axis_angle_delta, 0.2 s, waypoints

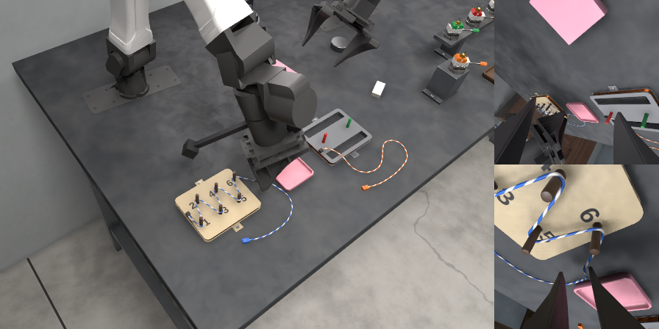R 412 -203 27, 32 25 -91, -92 32 -24, 24. L 250 38 110, 13 -64 -75, 69 61 -40, 75. Camera 743 -493 651, -48 37 -80, 53 84 7

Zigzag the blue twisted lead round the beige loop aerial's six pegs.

right position: -0.4 -0.3 0.3; rotation: 0.02 0.65 0.76 0.2
left position: 0.0 0.0 0.0
